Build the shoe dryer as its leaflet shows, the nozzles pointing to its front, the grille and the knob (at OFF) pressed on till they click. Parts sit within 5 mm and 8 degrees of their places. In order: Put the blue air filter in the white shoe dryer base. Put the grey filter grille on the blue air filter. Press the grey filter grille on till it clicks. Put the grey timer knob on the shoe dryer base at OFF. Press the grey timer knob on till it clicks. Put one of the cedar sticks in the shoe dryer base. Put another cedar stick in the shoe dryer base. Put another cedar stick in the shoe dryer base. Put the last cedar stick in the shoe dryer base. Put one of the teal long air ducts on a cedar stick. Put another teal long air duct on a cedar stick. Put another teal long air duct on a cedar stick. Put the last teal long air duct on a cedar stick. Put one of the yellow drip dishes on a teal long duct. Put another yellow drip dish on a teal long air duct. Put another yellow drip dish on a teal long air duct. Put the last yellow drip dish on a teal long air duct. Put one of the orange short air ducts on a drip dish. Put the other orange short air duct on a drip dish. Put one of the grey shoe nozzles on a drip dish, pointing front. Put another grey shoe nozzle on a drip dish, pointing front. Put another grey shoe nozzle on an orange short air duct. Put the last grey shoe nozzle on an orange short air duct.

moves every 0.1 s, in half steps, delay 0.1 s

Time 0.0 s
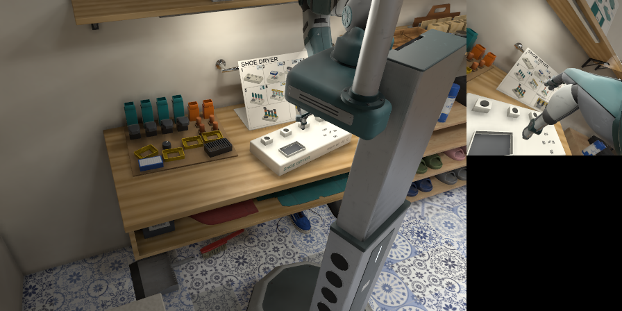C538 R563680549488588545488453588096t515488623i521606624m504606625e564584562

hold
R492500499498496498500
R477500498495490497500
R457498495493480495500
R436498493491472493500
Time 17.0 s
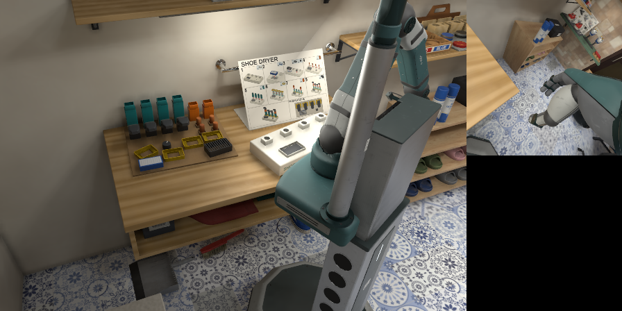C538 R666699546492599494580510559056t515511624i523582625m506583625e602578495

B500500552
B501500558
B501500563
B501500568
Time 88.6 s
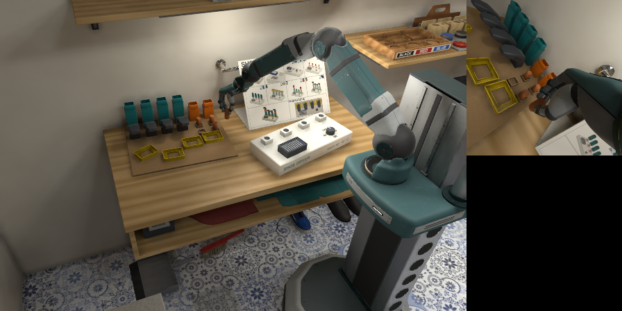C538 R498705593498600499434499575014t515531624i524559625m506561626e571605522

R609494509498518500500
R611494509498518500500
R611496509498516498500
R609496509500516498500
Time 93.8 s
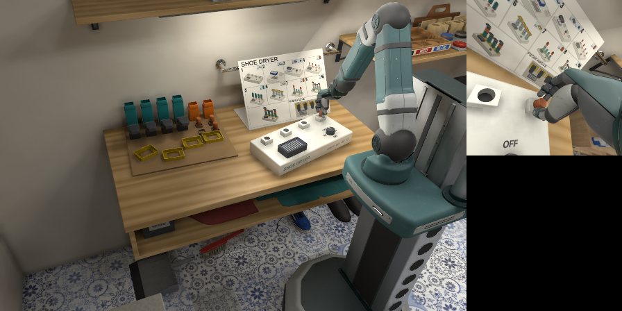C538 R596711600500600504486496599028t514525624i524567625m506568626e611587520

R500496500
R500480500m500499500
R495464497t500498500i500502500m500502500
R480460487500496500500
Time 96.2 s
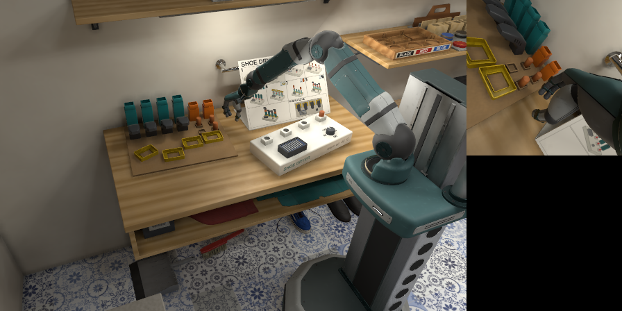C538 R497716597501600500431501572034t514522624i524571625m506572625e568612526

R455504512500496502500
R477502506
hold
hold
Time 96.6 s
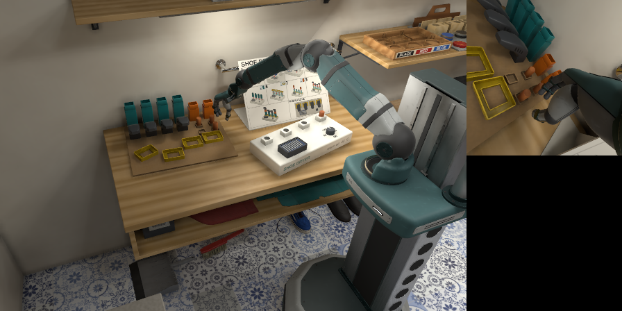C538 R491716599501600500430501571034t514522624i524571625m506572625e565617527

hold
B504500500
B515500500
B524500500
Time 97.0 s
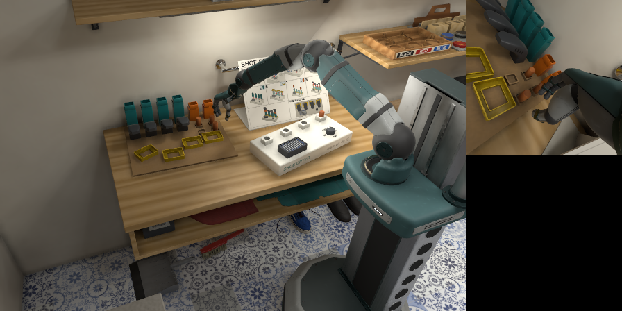C538 R490716599500600500430500571034t514522624i524571625m506572625e565617527

B525500500
B514500500
hold
hold
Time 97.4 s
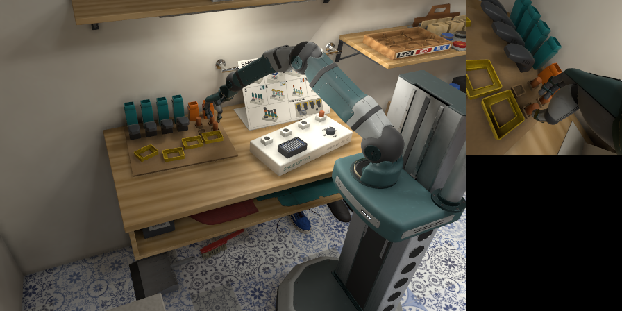C538 R482717595501600500430500571034t514522624i524571625m506572625e557617524

hold
hold
hold
R502498500
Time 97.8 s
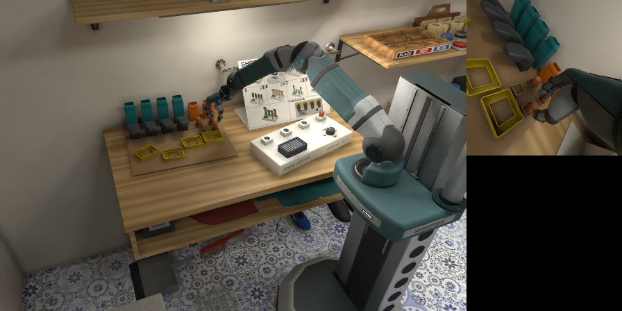C538 R482716596500600500430500571034t514522624i524571625m506572625e557617524

hold
hold
hold
R500516500
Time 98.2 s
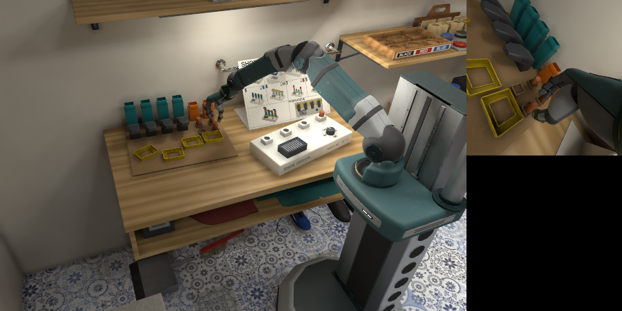C538 R482716596500600500430500571034t514522624i524571625m506572625e557617524

R500530502500502500500
R500536502
R500528500
R500516500
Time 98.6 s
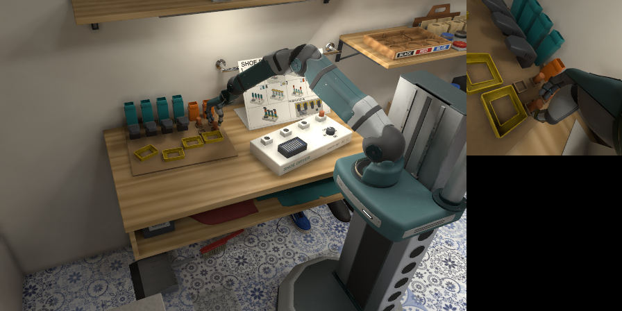C538 R483723596500600500430500572034t514522624i524571625m506572625e556620525

R500506500500500500500
hold
Rt501505500i500495500m500495500
Rt501511500i500489500m500489500
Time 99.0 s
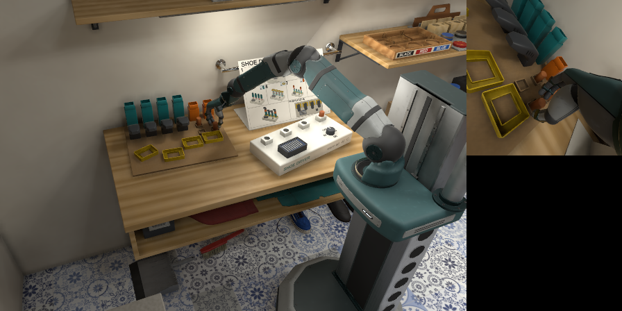C538 R483724596500600500430500572034t515522624i524571625m506572625e556621526

Rt500511500i500489500m500489500
Rt500502500i500499500m500499500
Rt500503499i499499499m500499499
Rt501509497i499497499m500496498
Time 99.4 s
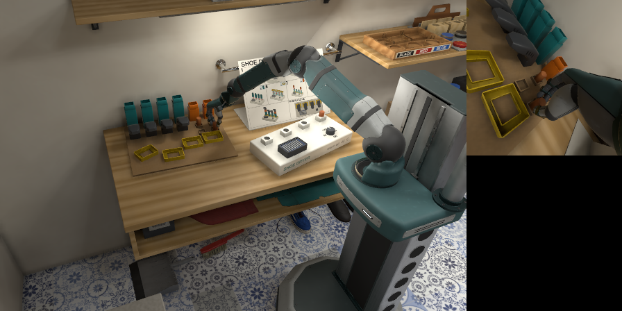C538 R483724596500600500430500572018t515530624i524563625m506564625e556621526

Rt501514496i499493498m499493497
hold
Ri499493498m500494498
Rm500494498
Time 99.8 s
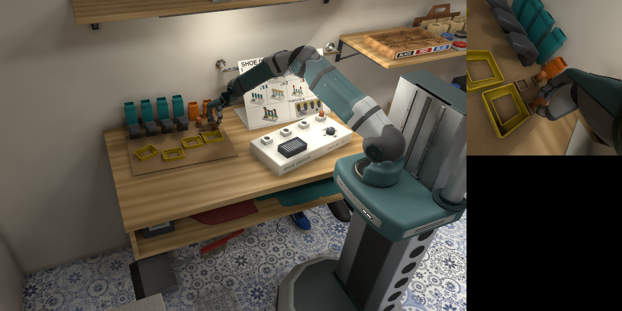C538 R483724596500600500430500572014t515533623i524562625m506562624e556621526

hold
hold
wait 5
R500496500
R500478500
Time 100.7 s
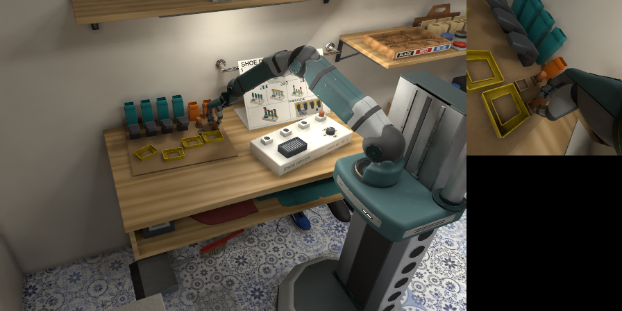C538 R482723596500600500430500572014t515532623i524561625m506562624e556621526

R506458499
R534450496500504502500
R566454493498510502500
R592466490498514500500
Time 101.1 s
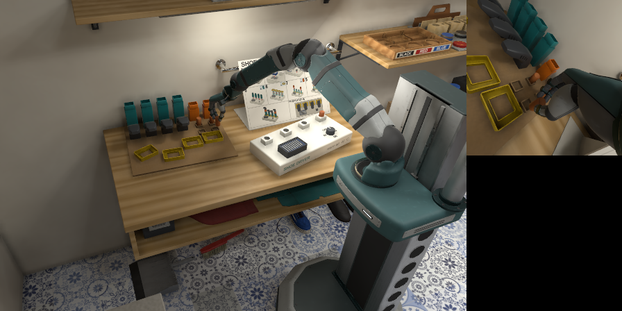C538 R489714595499600500433500574014t515532623i524561625m506562624e561611523

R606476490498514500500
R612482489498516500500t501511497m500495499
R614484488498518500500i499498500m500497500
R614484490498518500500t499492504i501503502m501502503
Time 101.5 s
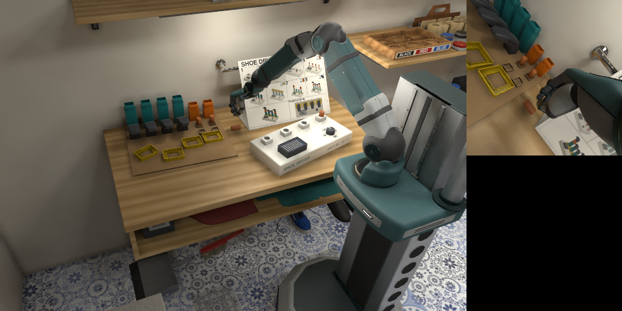C538 R509710593498600499441500581000t516544620i523556623m506556623e570601520

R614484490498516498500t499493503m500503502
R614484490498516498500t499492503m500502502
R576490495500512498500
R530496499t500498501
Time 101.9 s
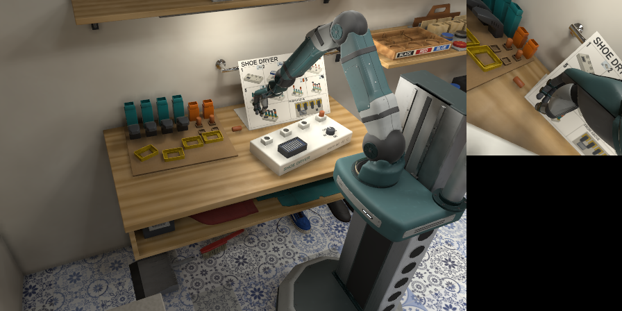C538 R533706590498600499452500588007t515536624i524558625m506558625e583590515

hold
R498500500500500500500
Rt500498500i500503501m500499499
R500500500t500487502i500516503m499492492
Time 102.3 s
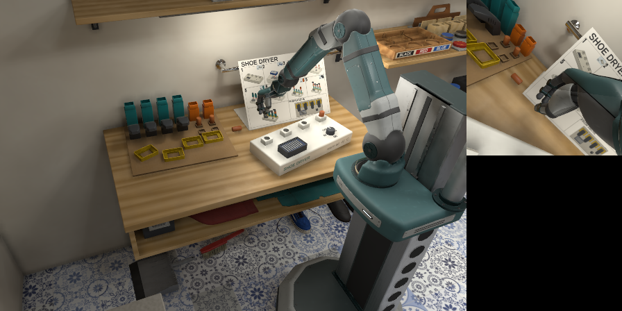C538 R534706590498600499452500588008t515535624i524559625m506558625e583590515

Rt500473503i497530503m499483473
Rt500465500i494537499m500487459
Rt501466497i492531496m501495464
Rt500477496m501502477
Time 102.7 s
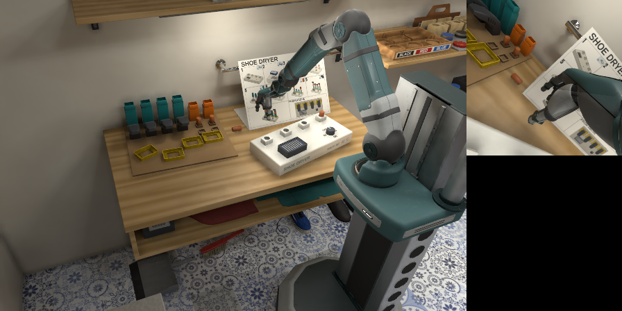C538 R534707590498600499452500588047t515505627i520593627m505541590e583590515

hold
hold
R500498500t500501500i499498500
R504484501t500511501i499487501
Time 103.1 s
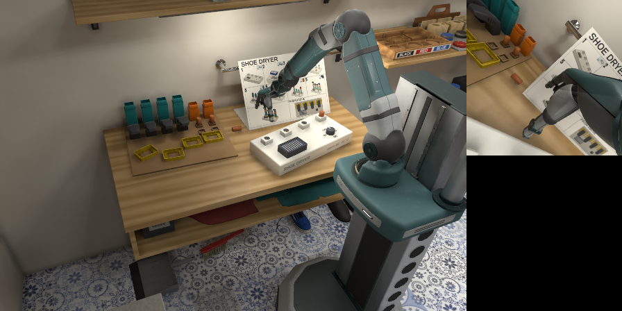C538 R534707590498600499452500588070t515488623i516603625m506544575e583590515

R511474506502498498500t500515501
R534484518507494493500t500513500i500491499
R556502533510492488500t500512500i500492499
R572512542511490484500t500513500i500489500
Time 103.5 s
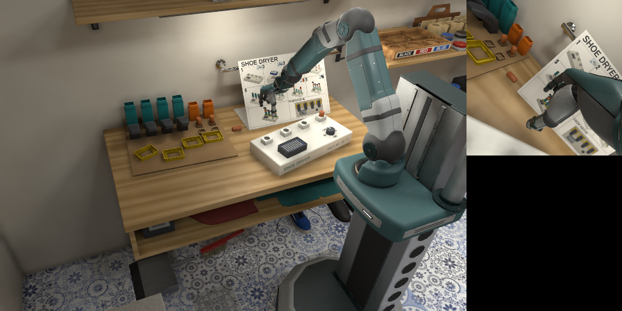C538 R540704594503600503449499586045t515505624i515588625m506544575e586589514

R579516545513488481500t500514500i500488500
R581516547513488480500t500511500i500488500
R581516547513488480500t500509500i500495500
R577514543513488481500t500501500i500495500
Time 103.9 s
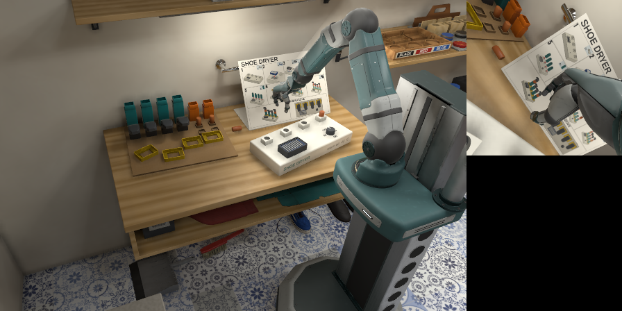C538 R557707604516598513441499581024t515520624i515574625m506543575e591591520

R569512537511490482500t500502500i500496500
R554508529508494486500t501500500i500497500
R536506520505496491500t501507499i501493499m500500498
R520504511t500503499i500497499m500500499
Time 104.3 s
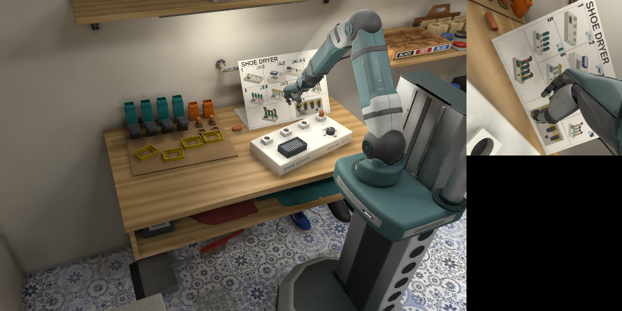C538 R568709610524595520437500578021t515521624i515571626m506543575e593593523

Rt500508498i500491498m500500498
Rt499499501i499503501m500500501
hold
Ri500505501
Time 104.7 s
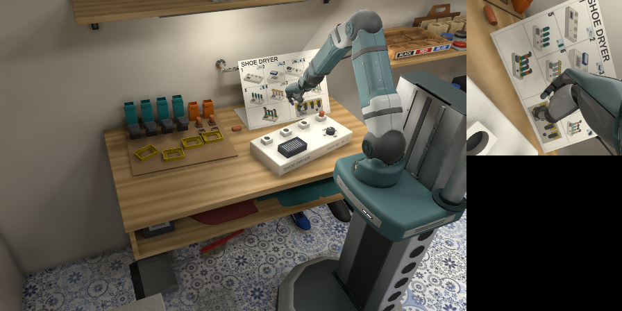C538 R570709611525595520437500577016t515525624i515569625m506543574e594593523

B504500499
B512500497
B521500495
B530500493
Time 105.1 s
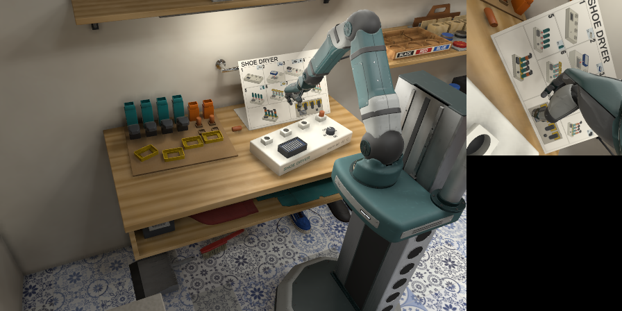C538 R568709610525595520437500578018t515523625i515570626m506543574e592593523

B537500491
B545500489
B551499487
B557499486
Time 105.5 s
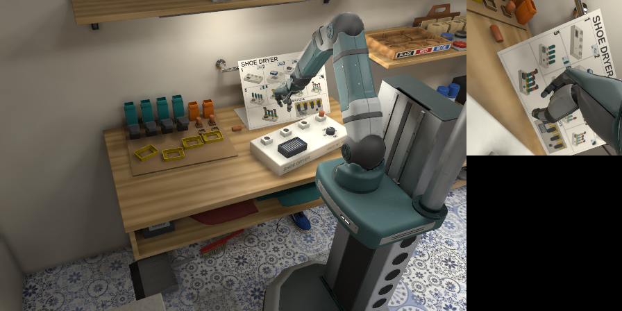C538 R556709606526595519439500579018t515523625i515570626m506543574e579593518

B561499486
B565499486
B568499484
B571499484
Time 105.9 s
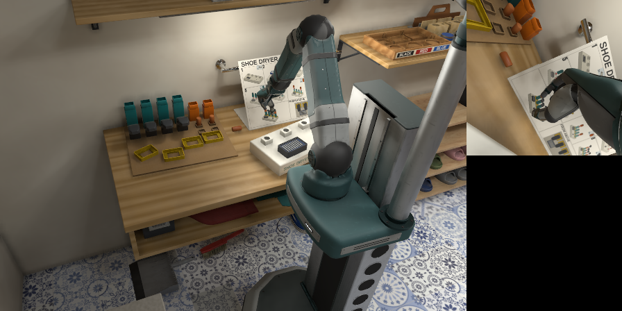C538 R534709598527595518443500582018t515523625i515570626m506543574e550593509

B572499484
B571499484
B569499484
B566499484
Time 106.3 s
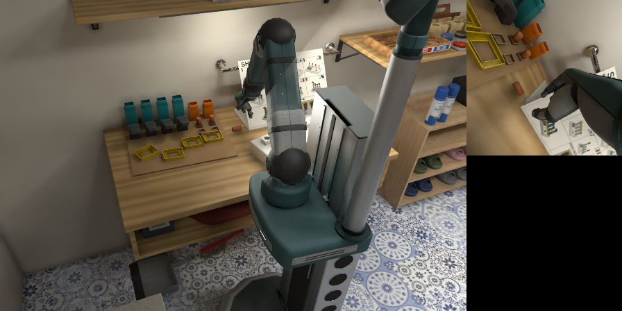C538 R514709592528595517447500585018t515523625i515570626m506543574e530593503

B563499485
B558499487
B553499488
B547499490
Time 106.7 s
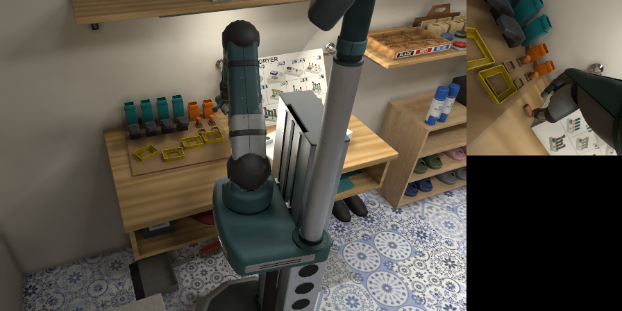C538 R492709587529595516451500587018t515523625i515570626m506543574e501593496

B539499492
B531500494
B523500495
B515500496
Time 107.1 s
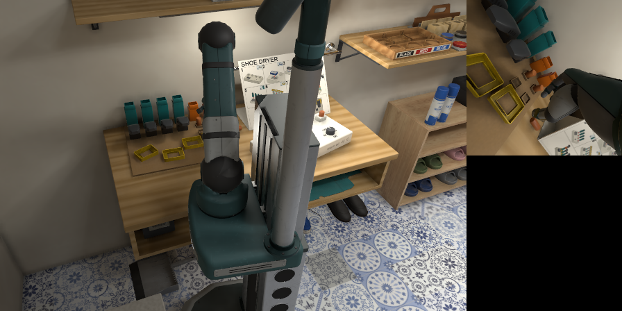C538 R482709585529595515453500588018t515523625i515570626m506543574e490593494

B507500497
hold
hold
hold
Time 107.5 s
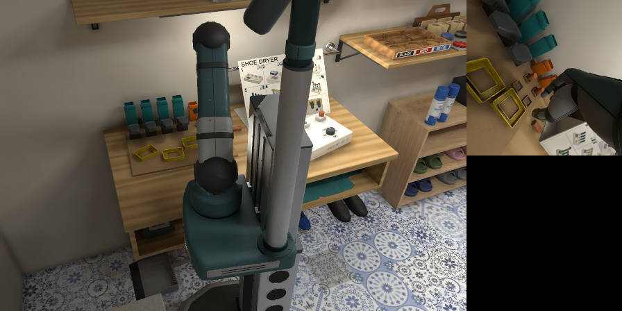C538 R480709585529595515453500588018t515523625i515570626m506543574e486593494

hold
R514510508500502500500
R532520519500506500500
R552534532500508498500
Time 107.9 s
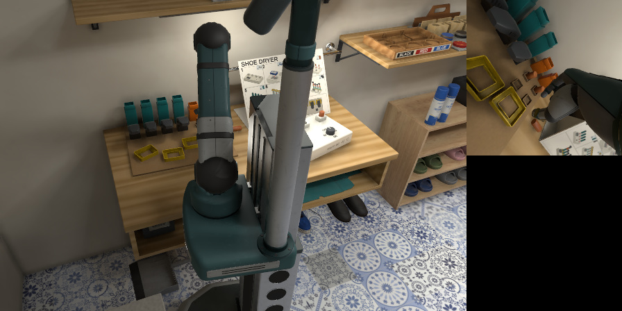C538 R483711587529595514455500589018t515523625i515570626m506543574e487595496

R567544537502510498500
R574546540502512498500
R570544539502512500500
R554534531502510500500
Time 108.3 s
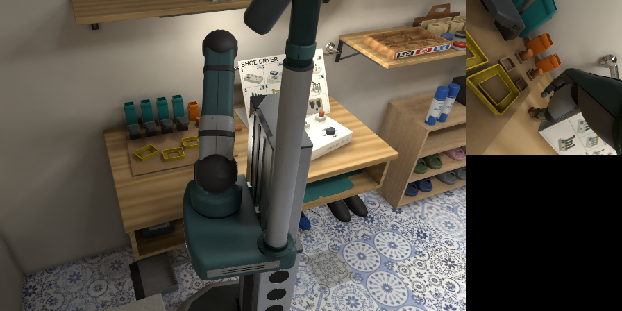C538 R498721595531594512463501593018t515523625i515570626m506543574e493604505

R538522520
R520510509
R509504503
R502500500500500500500
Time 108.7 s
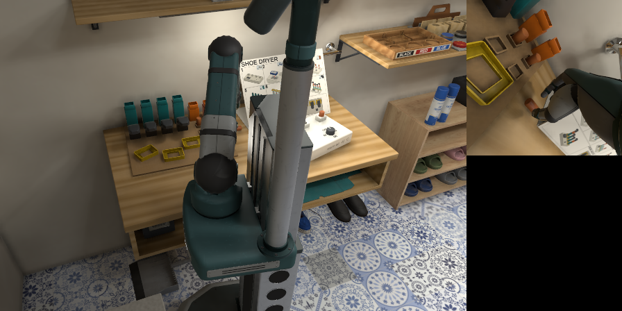C538 R503724598532594512465500594018t515523625i515570626m506543574e495607507

hold
R500502500
R500516500
R500532502500502502500
R500536502
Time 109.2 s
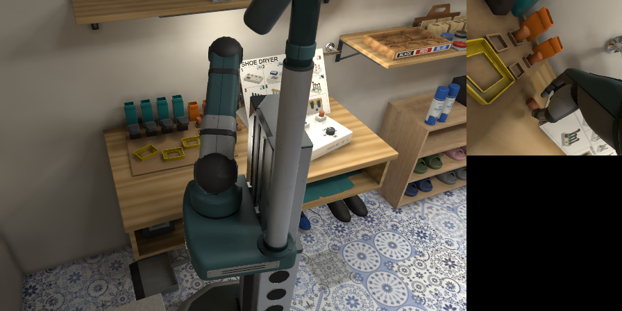C538 R503726598532594511465500594018t515523625i515570626m506543574e495608508

R500530500
R500518498
hold
hold
